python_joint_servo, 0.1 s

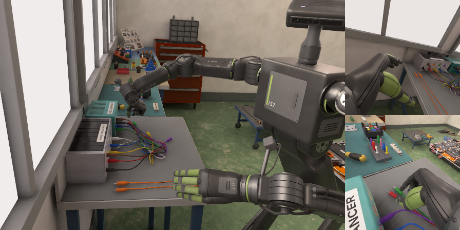R joints 88 54 -115 58 -110 97 -7, 459 -612 69, 17 -42 -89, -92 -38 0, 6, tips 15 32 124, 15 62 126, 6 43 74, -10 40 66, -21 39 60. L joints 32 50 -27 99 102 -42 14, 526 161 191, -2 -85 -53, -96 17 -23, 96, tips 15 12 123, 21 -106 124, 4 -106 125, -13 -107 122, -28 -104 102. Torso joints 456. Base. Camera 872 685 602, -42 -83 -36, -90 42 6
right.servo_j([1.529, 0.936, -2.002, 1.005, -1.927, 1.691, -0.116])
right.gripper.move(0.006)
right.move_thumb(0.015, 0.032, 0.124)
right.move_index(0.015, 0.062, 0.126)
right.move_middle(0.006, 0.043, 0.074)
right.move_ring(-0.010, 0.040, 0.066)
right.move_little(-0.021, 0.039, 0.060)
left.servo_j([0.551, 0.875, -0.469, 1.732, 1.775, -0.740, 0.244])
left.gripper.move(0.096)
left.move_thumb(0.015, 0.012, 0.123)
left.move_index(0.021, -0.106, 0.124)
left.move_middle(0.004, -0.106, 0.125)
left.move_ring(-0.013, -0.107, 0.122)
left.move_little(-0.028, -0.104, 0.102)
torso.move(0.456)
base.move(0.000, 0.000, 0.000)

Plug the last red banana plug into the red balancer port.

right.servo_j([1.474, 0.878, -1.982, 0.859, -1.876, 1.697, -0.104])
right.move_thumb(0.015, 0.031, 0.125)
right.move_index(0.015, 0.062, 0.125)
right.move_little(-0.021, 0.039, 0.059)
